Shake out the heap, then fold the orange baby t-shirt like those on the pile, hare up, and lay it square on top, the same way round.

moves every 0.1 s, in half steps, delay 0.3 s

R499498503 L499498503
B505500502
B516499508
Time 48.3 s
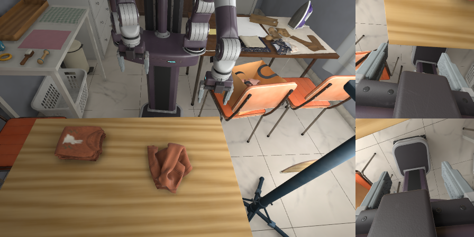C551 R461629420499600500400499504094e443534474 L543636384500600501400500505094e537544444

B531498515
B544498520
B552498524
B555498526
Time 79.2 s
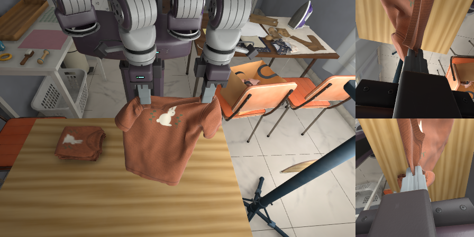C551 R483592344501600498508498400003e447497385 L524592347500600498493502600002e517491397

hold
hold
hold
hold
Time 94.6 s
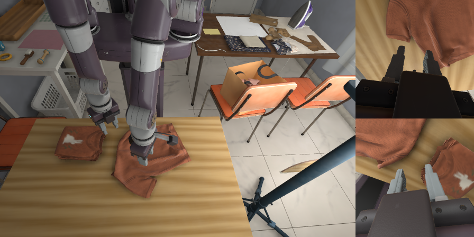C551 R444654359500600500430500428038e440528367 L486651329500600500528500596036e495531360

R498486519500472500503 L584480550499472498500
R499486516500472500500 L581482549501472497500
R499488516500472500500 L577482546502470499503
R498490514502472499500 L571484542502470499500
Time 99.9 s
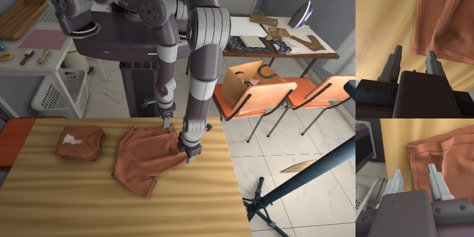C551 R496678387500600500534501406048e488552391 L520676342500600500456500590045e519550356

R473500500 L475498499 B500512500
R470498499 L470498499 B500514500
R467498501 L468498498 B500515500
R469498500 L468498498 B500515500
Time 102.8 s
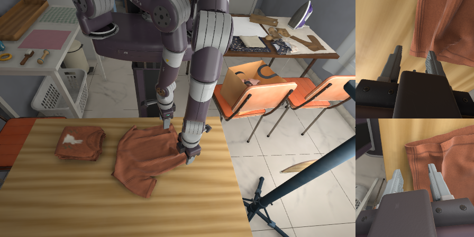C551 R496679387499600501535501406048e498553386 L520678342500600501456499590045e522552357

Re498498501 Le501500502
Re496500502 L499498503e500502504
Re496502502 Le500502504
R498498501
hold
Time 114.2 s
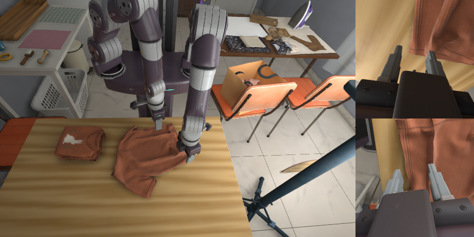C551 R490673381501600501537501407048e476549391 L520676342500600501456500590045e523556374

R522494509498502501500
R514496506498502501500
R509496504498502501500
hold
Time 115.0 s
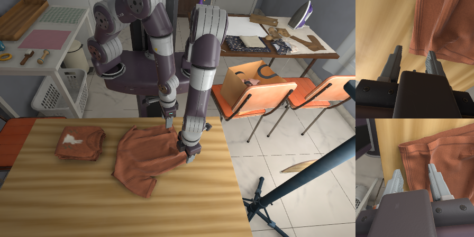C551 R499672383500600501534500406048e480549394 L520676342500600501456499590045e523556374

R496500502
hold
hold
hold
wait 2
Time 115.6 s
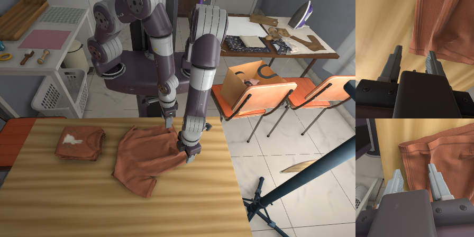C551 R499672383500600501534500406048e480549394 L520676342500600501456499590045e523556374

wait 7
R501498502
hold
hold
hold
R498508505 L498504501
R497518508 L498508501
R498524510 L500510500
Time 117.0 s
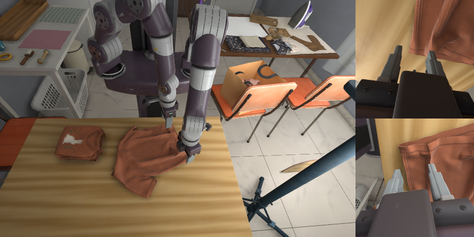C551 R499672383500600501534500406048e480549394 L520676342500600501456499590045e523556374

R499524512 L499512498
R500526513 L498514501
R500526513498498501500 L498514501
R499524512 L498514501
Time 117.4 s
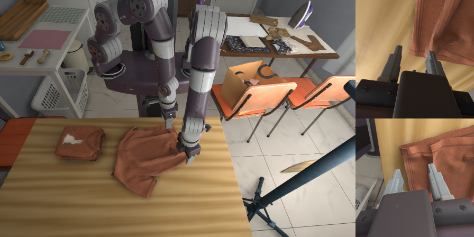C551 R499676384500600501534501406048e483552393 L520678342500600501456499590045e523558372

R498524510 L498516501498500501500
R499520507 L498518501
R498518505 L498518501
R498516505 L498520501
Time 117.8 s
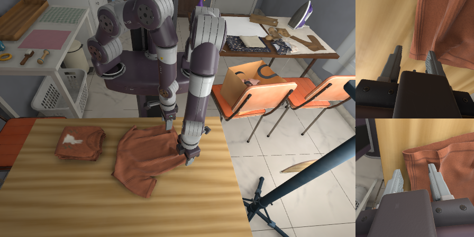C551 R499682387499600500535500406048e487557393 L520681342500600501456499590045e523561370

R498516505 L499520503
R498514505 L499516503
R497510504 L498512501
L498506501
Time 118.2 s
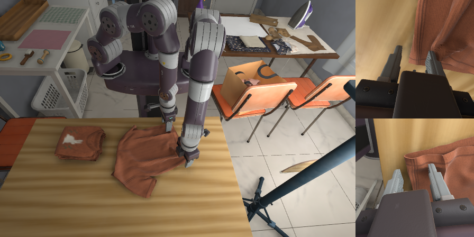C551 R499686388499600500535500406048e490561393 L520687342500600500456500590045e523565368

hold
R497506504500500500500
hold
hold
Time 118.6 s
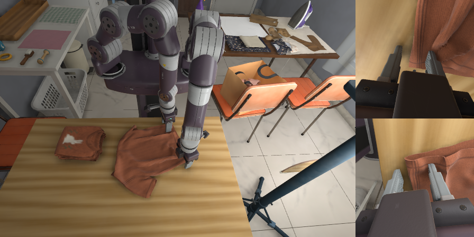C551 R499687388500600500535500406048e490561393 L520688342499600500456499590045e523566368

R496504502500500500494 L500504500499500498493
R496504502500500500487 L500502500499500498486
hold
L500502500
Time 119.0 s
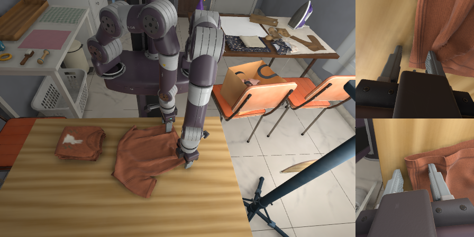C551 R499687388500600500534499406048e489561393 L520688342499600501456499590043e523566367

hold
R495504503501500502492 L500502500497500499494
hold
R496504505 L500502500497500499497
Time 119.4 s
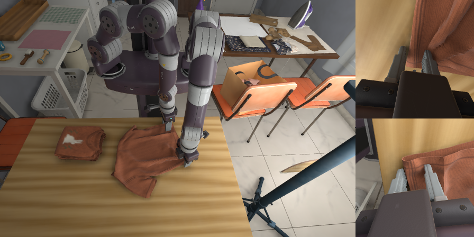C551 R499687388501600499534499406036e489561393 L520688342500600501456499590031e523566368

hold
hold
hold
R495504503501500502491 L499502498499500498495
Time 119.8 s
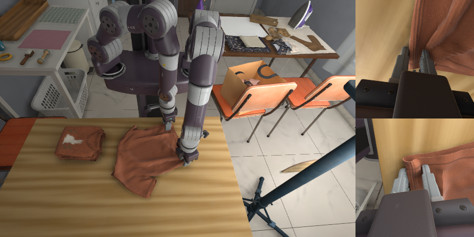C551 R499687388500600500534499406028e489561393 L520688342500600500456500590023e523566368

hold
hold
R496504505
R496504505500500500493 L501502497498500501492
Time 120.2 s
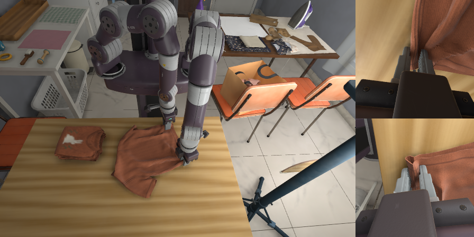C551 R499687388500600500534500406019e489561393 L519688342500600501456499590019e523566368

hold
hold
L500502500
R495504503501500502495 L500502500499498498496
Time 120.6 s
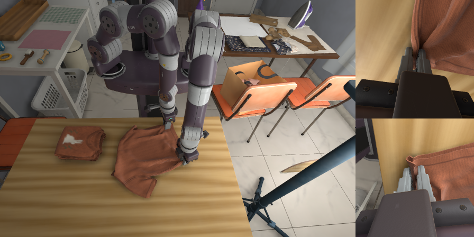C551 R499687388501600499534499406013e489561393 L520688342499600501456499590011e523566368

hold
hold
hold
R496504505501498502495 L500502500497500499495
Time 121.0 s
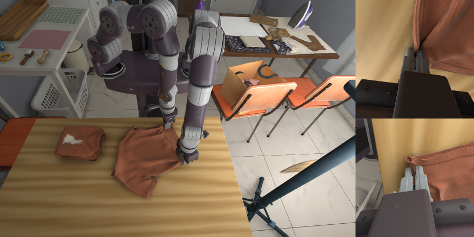C551 R499687388501600499534499406007e489561393 L520688342500600501456499590005e523566368

hold
hold
hold
R492490502499500498500 L499488494496500497500
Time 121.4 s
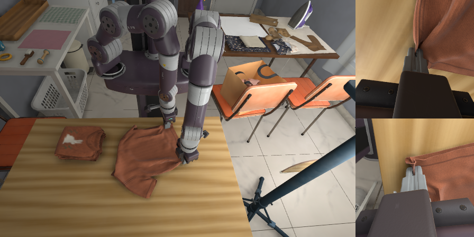C551 R499687388500600500535500406003e489561393 L520688342500600500456500590002e523566368

R489474496498500496500 L496474488495500494500
R488464495498500496500 L493464486492500493500
R487460493498500496500 L491458487492500493500
R488458490497500495500 L488454486492502493500
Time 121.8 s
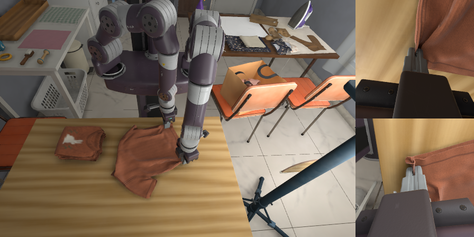C551 R498685387502600499535498406003e487559393 L519686341501600499456502590002e522564369

R486456487497500495500 L487452484492502493500
R481448485497502495500 L483446480490500494500
R478442482499502494500 L479440477489500492500
R472432481499500494500 L471430474488502490500
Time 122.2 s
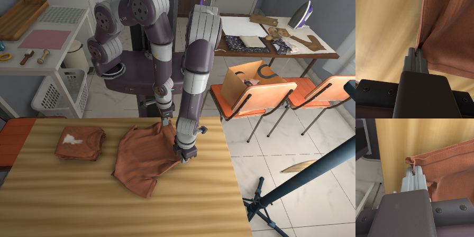C551 R496675384506600496535494406003e481551394 L517675337507599492456510589002e519558374

R468424476501500493500 L467420470488502490500
R461418473502502490500 L460416466488502490500
R456414471500502491500 L455410465487502488500
R454416472496502493500 L456412466487502488500
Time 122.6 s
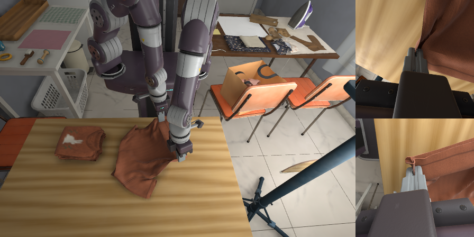C551 R491662380510599494534491406003e468539397 L512663333512598485458518589002e516550381

R456418471496502493500 L455410465487502488500
R460422473497502495500 L459416467488502490500
R460426475498502496500 L460422469488502490500
R466436477498502496500e452494551 L466432473489500492500e490492507
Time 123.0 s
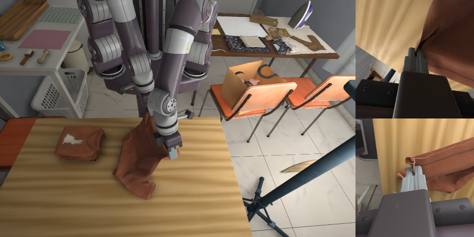C551 R482643373519598493531487406003e447529406 L502644325519595477461529587002e512544388

R472446481500500496500e467496541 L471444479492500493500
R480462488501500497500 L478460484493502495500
R487474493 L487472488
R495486498 L495486494496500497500
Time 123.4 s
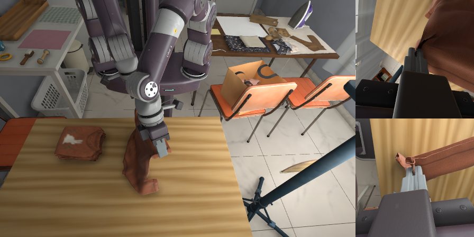C551 R475630368523597491530484406003e437527417 L494630320524593471463536586002e508542390

R499494503500500500500
hold
L503496501
hold
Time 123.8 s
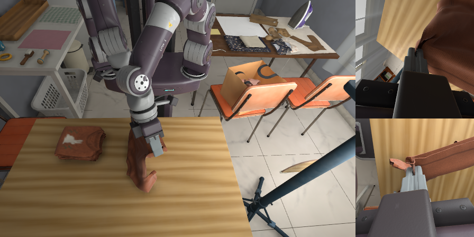C551 R473626367523597491529484406003e435526419 L492627318526592469464539585002e507542390

hold
R499492503e500492500 L503490501e501492502
R499476503e500478500 L502476499e501480502
R500460504e498468505 L502458499e502466504
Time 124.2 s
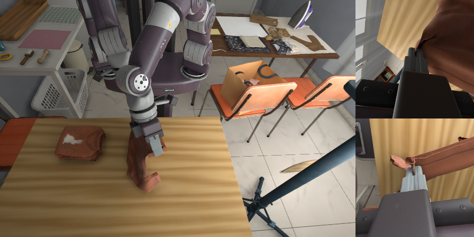C551 R473626367524597491529484406003e435526419 L492627318526592469464539585002e507542390

R500454504e496466506 L501452502e502462504
R500460504e499466503 L501460502e501466502
R500466504e500466500 L502464499e500466500
R501468502e501468497 L502468499e500466500
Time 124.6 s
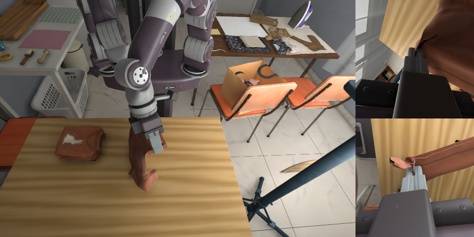C551 R473619367524597491529484406003e435520420 L493620318526592469464539585002e508536391

R501468502e500468500 L502468499e500468500
R500470504e500468500 L502468499e500470500
R500468504e500468500 L503466501e501468502
R500470504e501468497 L501468502e500468500
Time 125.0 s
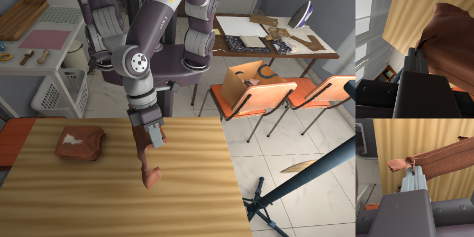C551 R473612367524597491529484406003e435513420 L492613318526592469464539585002e508529391

R500480504e504470491 L500480500e498472496
L502492499
hold
hold
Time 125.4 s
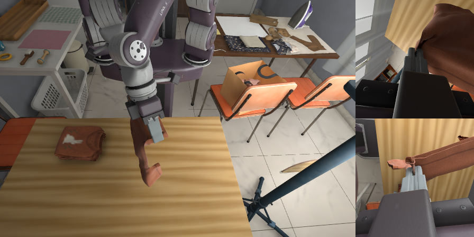C551 R473606367524597491529484406003e435506420 L492607318526592469464539585002e507522390

hold
hold
hold
hold
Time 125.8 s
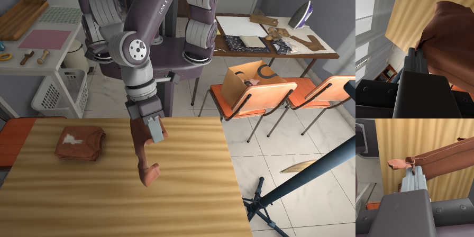C551 R473606367524597491529484406003e435506419 L492607318526592469464539585002e507522390

hold
hold
hold
hold
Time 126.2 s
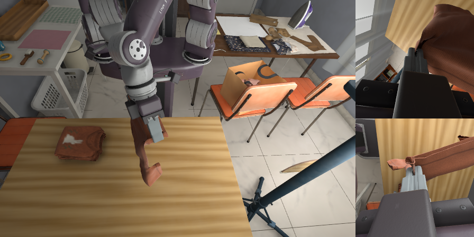C551 R473606367524597491529484406003e435506419 L492607318526592469464539585002e507522390

hold
hold
hold
hold
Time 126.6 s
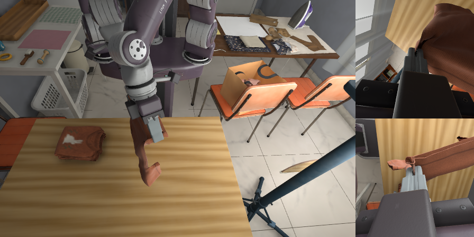C551 R473606367524597491529484406003e435506419 L492607318526592469464539585002e507522390

hold
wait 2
R479500481495500503500 L480496479487504502500
R457500459489502505500 L459496456476506506500
R449500452488502506500 L451498448473506509500
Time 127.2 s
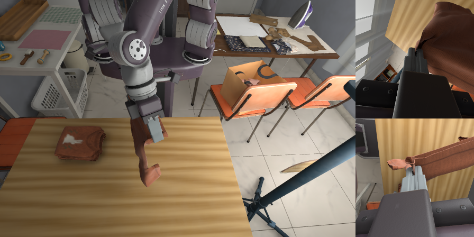C551 R473606367524597491529484406003e435506419 L492607318526592469464539585002e507522390

R454502454487502509500 L455500451475506513500
R461502459489502510500 L461500455478506514500
R467502465491502509500 L468502460480506514500
R471504470491502509500 L474502466483506515500
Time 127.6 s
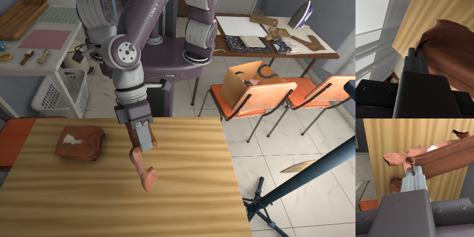C551 R464607357520596483529477407003e436506417 L483607309519587454464550579002e504525388

R476506474494502510500 L478502471486506516500
R481506480496502509500 L484504477489506514500
R486508485496500506500 L488504481491506513500
R491508491497500504500 L493506486494504510500
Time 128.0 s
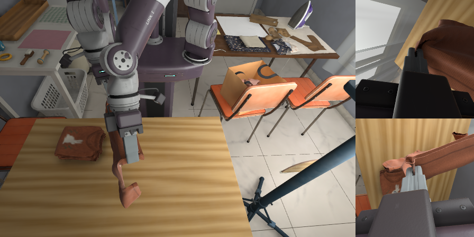C551 R457608350514596477529473408003e436507414 L477608301508583445462554575002e503527386

R495510498 L498508492496502509500
R502516504501500502500 L504514498
R508526507504500503500 L511524504500502504500
R517536512505500502500 L521536505504502503500
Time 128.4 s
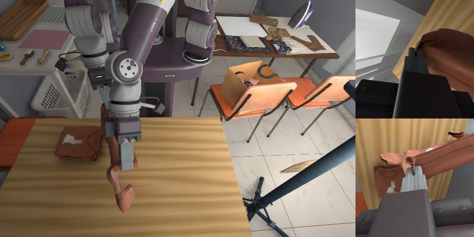C551 R455610347512596475530472409003e437507411 L474611298499581441459553574002e504528385

R524544512507500501500 L527544509505500502500
R526548516508500503500 L529546512507500501500
R526548520510500502500 L530548514507500501500
R525546523510500502500 L529546517508500503500
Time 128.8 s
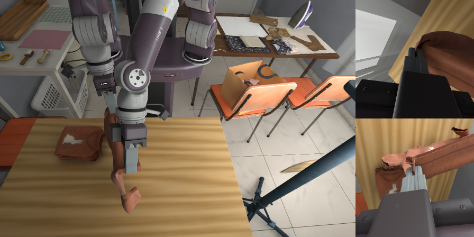C551 R459618348510597479530477408003e439509404 L478619300497583445459549577002e505530383

R524542526508498503500 L528542519509500504500
R523540531508498503500 L527540527510502506500
R523540536510498502500 L527538531513502507500
R523542540510500502500 L526540534515500508500
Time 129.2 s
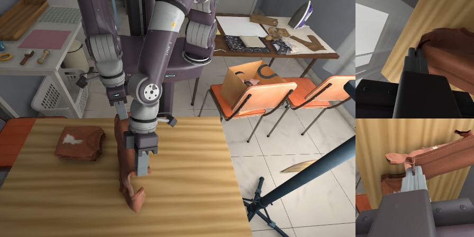C551 R463627352509598484531482407003e445512396 L483628303495586450458544580002e507532380

R524542542508498503500 L527540536515500508500
R525542541508498503500 L530542536514502506500
R527540540509498504500 L532542536514502506500
R529542539509498504500 L532542533512500505500
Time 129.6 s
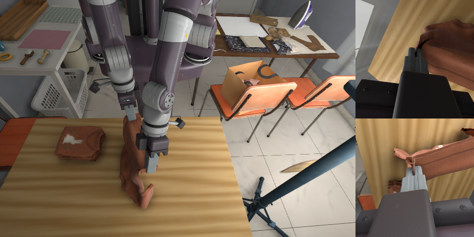C551 R468636358507599489532487406003e451516391 L488637310489591459457533584002e510532377

R528540533506500504500 L530538528509500504500
R516524523 L520522517506500504500
hold
R499500507
